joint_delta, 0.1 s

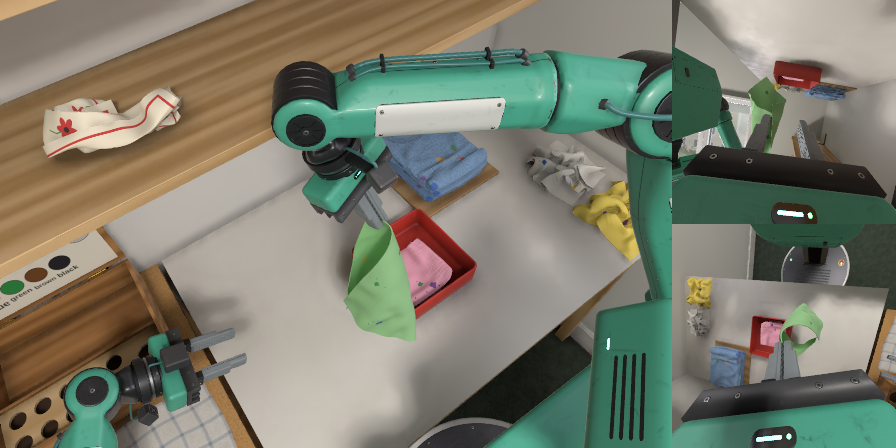R joints 147 -4 -115 69 155 -112 43, 444 60 418, -22 -28 -93, -34 92 -20, 2. L joints 77 81 -72 106 156 -72 -76, 486 316 207, -4 -94 -34, 100 -4 -1, 40. Torso joints 474. Base. Camera 134 279 938, 52 -26 -81, -53 -84 -7

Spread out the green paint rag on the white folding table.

R494507506501507503555498 L501500500500500500501500 B500500500
